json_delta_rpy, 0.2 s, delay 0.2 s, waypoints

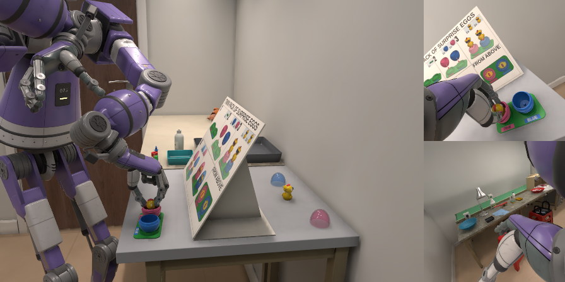R 427 -242 329, 73 -9 -67, -13 -99 0, 96, tips 15 -12 123, 21 106 124, 4 106 125, -13 107 122. L 456 -73 52, 6 11 -99, -70 -70 -12, 16, tips 15 -30 124, 25 -60 125, 6 -62 125, -10 -43 56. Base. Camera 955 -614 408, -50 83 -27, 86 52 1

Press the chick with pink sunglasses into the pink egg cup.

{"right": {"position": {"x": -0.2, "y": 0.0, "z": 0.3}}, "left": {"position": {"x": 0.0, "y": 0.0, "z": 5.0}, "grip": 0.01, "thumb": {"thumb_x": 1.1, "thumb_y": -13.2, "thumb_z": -4.0}, "index": {"index_x": -1.7, "index_y": 8.3, "index_z": -2.7}, "middle": {"middle_x": -0.9, "middle_y": 6.9, "middle_z": -2.2}, "ring": {"ring_x": 0.0, "ring_y": 0.0, "ring_z": -0.1}}, "base": {"forward": 0.4, "left": 0.3, "turn_left": -0.1}}
